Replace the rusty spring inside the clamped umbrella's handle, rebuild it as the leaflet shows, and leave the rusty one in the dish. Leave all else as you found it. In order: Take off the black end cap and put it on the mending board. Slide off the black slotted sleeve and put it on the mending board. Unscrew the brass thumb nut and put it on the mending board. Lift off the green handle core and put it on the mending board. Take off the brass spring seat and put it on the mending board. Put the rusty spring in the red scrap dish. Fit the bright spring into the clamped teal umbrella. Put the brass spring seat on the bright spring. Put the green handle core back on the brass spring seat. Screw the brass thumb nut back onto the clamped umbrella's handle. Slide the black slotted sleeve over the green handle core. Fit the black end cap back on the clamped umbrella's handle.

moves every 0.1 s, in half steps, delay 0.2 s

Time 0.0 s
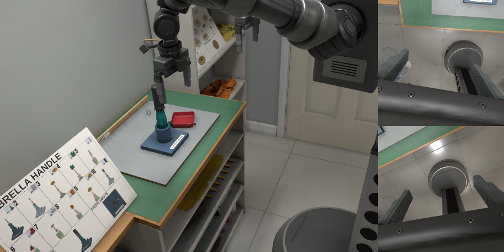C534 R543640584500600500561500579110e592530603 L476636496500600500561500579110e503544444

hold
B501500503
B503500509
R500500500 L500500500 B505500519
B507500530
R496500497 L498502497 B510500539
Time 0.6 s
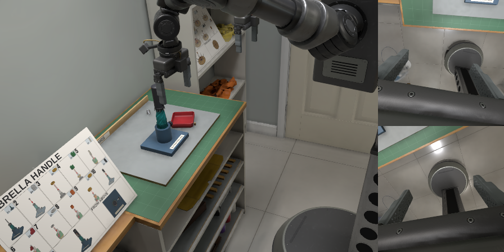C534 R541640583500600500559500581110e589530602 L476636492500600500559500581110e504544442

B513501547
B515501555
L499500498 B517501562
B519501568
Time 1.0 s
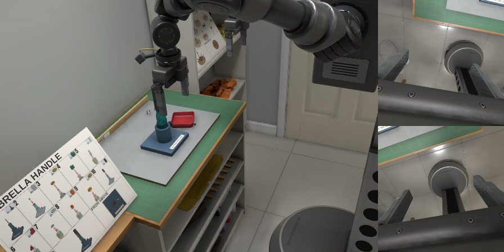C534 R526640571500600500545500589110e573530598 L476637471500600500545500589110e511544428

R501500497 B520501574
L501500497 B521502578
B522502581
B523502583
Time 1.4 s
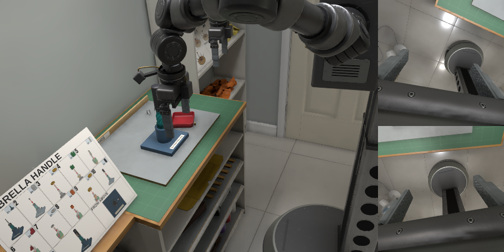C534 R511640553500600500528500596110e550530588 L481636446500600500528500596110e525544408

B522502581
B522502582
B522502581
B521502578
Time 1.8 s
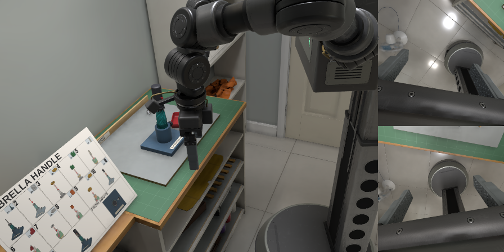C534 R495640523500600500500500600110e526530570 L496636412500600500500500600110e546544389

B520502575
B519502569
B517501561
B515501555
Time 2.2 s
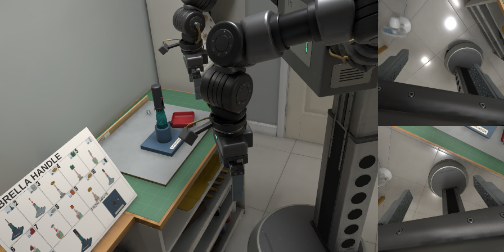C534 R489640498500600500479500598110e509530549 L514637389500600500479500598110e569544378

L500498504 B513501549
R500498504 L500498504 B511501542
B508501532
R499500503 L498500501 B506501522
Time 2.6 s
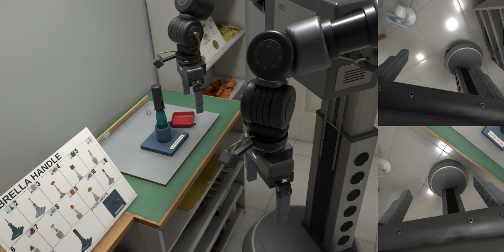C534 R489640483500600500467500594110e500530534 L526636378500600500467500594110e584544373

B503501513
L497498504
L498498505
hold
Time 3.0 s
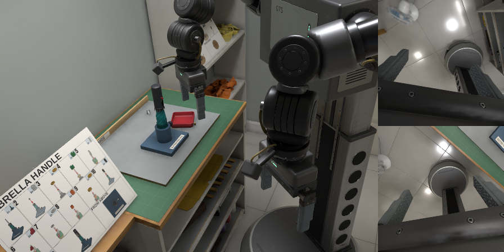C534 R489640478500600500463500593110e498530529 L530637375500600500463500593110e589544372

hold
R500500500
hold
hold
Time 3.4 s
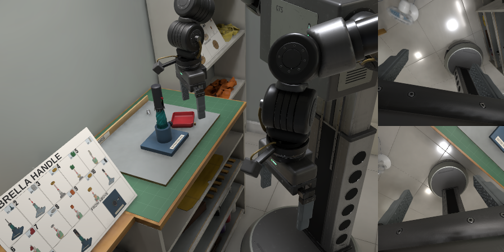C534 R489640478500600500463500593110e498530530 L531636375500600500463500593110e589544372

hold
R498500508500504500460
R494502517500510500460
R487502530500518500460
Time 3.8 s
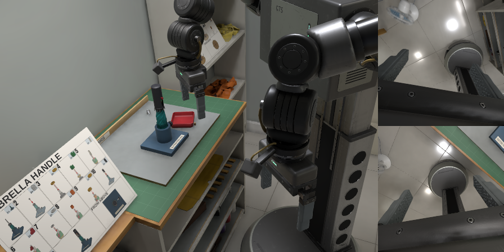C534 R489640479500600500464500593110e498530530 L531636375500600500463500593110e589544372

R481504543499526498461e469504543
R474504556500532500500e456510557
R471506567500536500500e446516567
R469506568500538500500e444522573
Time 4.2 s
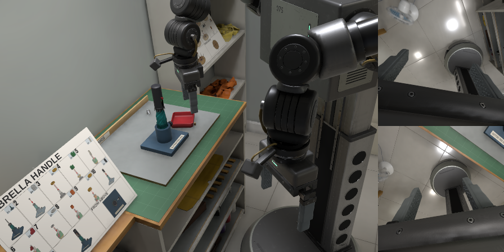C534 R485641486500600500479500598064e492531537 L531637375500600500463500593110e589544372

R471506567500538500500e445528574
R471506567500540500500e458522572
R471506567500540500500e464522571
R471506567500540500500e467524571
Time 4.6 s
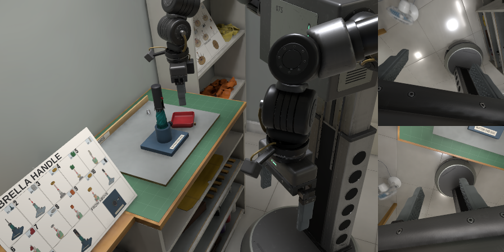C534 R478642501500600499510501600064e482535552 L530636375500600500463500593110e589544372

R471506567500538500500e471524571
R470504565501538502500e473528570
R471506567502538499500e477528570
R471506567502540499500e484522569
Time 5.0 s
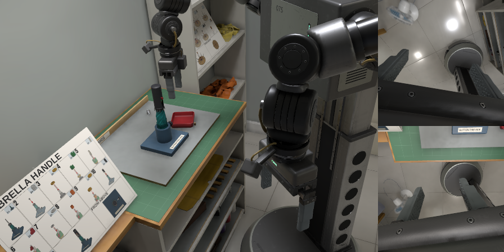C534 R473643513500600499533501595064e476540567 L531636375500600500463500593110e589544372

R471506567500540500500e487524571
R473506566500538500500e487530571
R471506567500538500500e493528568
R469506568501540502500e496526566
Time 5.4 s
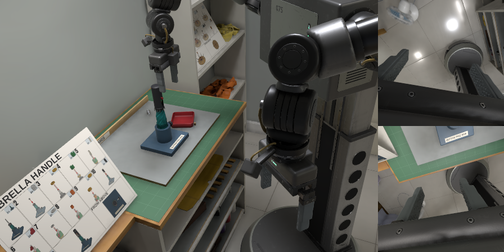C534 R466645528500600499560500580064e472546582 L531636375500600500463500593110e589544372

R471506567501538502500e497532568
R472508564500538500500e500532564
R473510561500538500500e503526558
R474514560502536499500
